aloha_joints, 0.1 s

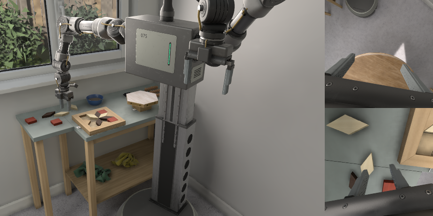R joints 35 91 -113 91 -13 0 86, 123 -670 63, 0 0 -100, -7 100 0, 51. L joints -25 143 36 99 -79 45 131, 465 404 603, 0 0 -100, 0 100 0, 110. Torso joints 895. Base. Camera 1190 710 892, -77 -47 -43, -55 83 6
[-0.431, 2.492, 0.624, 1.725, -1.386, 0.792, 2.294, 1.00, 0.619, 1.590, -1.970, 1.588, -0.221, 0.001, 1.495, 0.46, 0.895, 0.000, 0.000, 0.000]

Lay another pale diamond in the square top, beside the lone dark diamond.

[-0.431, 2.492, 0.624, 1.725, -1.386, 0.792, 2.294, 1.00, 0.584, 1.505, -1.983, 1.395, -0.175, 0.121, 1.587, 0.46, 0.895, 0.000, 0.000, 0.000]
